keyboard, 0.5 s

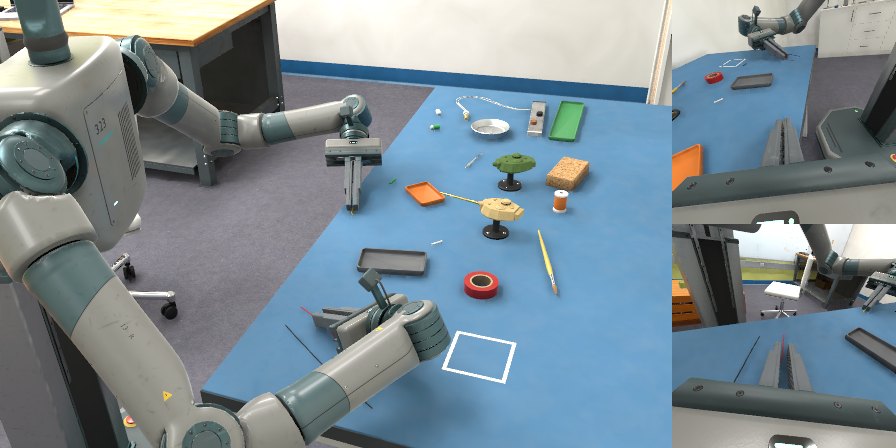R -61 771 974, -57 43 70, 78 0 63, 12. L -5 771 1370, -6 46 -89, -100 1 7, 3. Base. Camera 787, -3 51 86, 100 5 0

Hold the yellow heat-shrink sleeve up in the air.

R> r1 x3 L> z2
